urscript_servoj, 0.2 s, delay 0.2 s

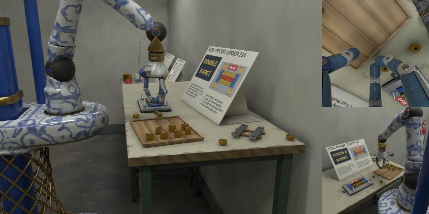R joints 43 15 29 117 -9 51 -119, 422 -109 90, -2 1 -100, -34 94 2, 20, tips 0 -38 147, 7 4 147, -8 4 147. Torso joints 507. Base. Camera 291 -1189 359, 13 96 -26, 99 -14 -2
servoj([0.7424, 0.2676, 0.5064, 2.0461, -0.1561, 0.8870, -2.0717])
rq_move(218)
set_thumb([0.000, -0.038, 0.147])
set_index([0.007, 0.004, 0.147])
set_middle([-0.008, 0.004, 0.147])
set_torso([0.507])
set_base([0.000, 0.000, 0.0000])

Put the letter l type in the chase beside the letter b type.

servoj([0.8109, 0.3289, 0.3571, 1.9397, -0.1484, 0.9121, -1.8583])
rq_move(220)
set_index([0.006, 0.004, 0.146])
set_middle([-0.007, 0.004, 0.147])
